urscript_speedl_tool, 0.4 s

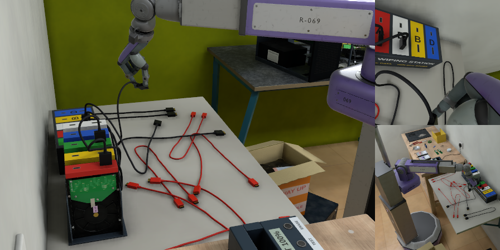R -126 424 1161, 37 93 1, -84 32 44, 1, tips 15 33 122, 16 66 123, 7 33 70, -8 29 65, -17 31 57. Base. Camera 604, 1 43 90, 100 -2 0

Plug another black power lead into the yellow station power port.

speedl(in_tool([0.089, 0.168, -0.077, -0.22, 0.59, -1.00]), a=5)
rq_move(255)
set_thumb([0.000, 0.000, 0.000])
set_index([0.000, 0.000, 0.000])
set_middle([0.000, 0.000, 0.000])
set_ring([0.000, 0.000, 0.000])
set_little([0.000, 0.000, 0.000])
set_base([0.000, 0.000, 0.000])
